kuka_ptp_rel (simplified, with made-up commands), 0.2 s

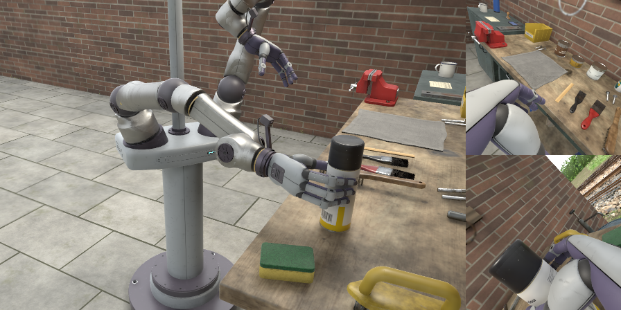R joints -15 73 45 -30 -17 94, 863 33 116, 45 89 -10, 89 -45 2, 63, tips 17 12 137, 26 90 138, 5 92 138, -15 91 134. L joints -42 -1 115 118 -81 -12, 373 188 214, 72 -13 -68, 5 -97 24, 106, tips 17 12 136, 28 -115 137, 6 -116 138, -18 -116 134. Camera 1382 -500 473, -81 43 -41, 46 89 3

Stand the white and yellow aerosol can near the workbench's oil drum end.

R: PTP_REL {A1 -0.15, A2 -0.42, A3 -0.15, A4 -0.47, A5 0.56, A6 0.56}
R: GRIP(44.0)
R: SET_thumb({thumb_x 1.5, thumb_y 21.6, thumb_z -4.0})
R: SET_index({index_x -1.1, index_y -8.8, index_z -1.5})
R: SET_middle({middle_x 0.0, middle_y -7.2, middle_z -1.4})
R: SET_ring({ring_x 0.4, ring_y -2.7, ring_z -0.3})
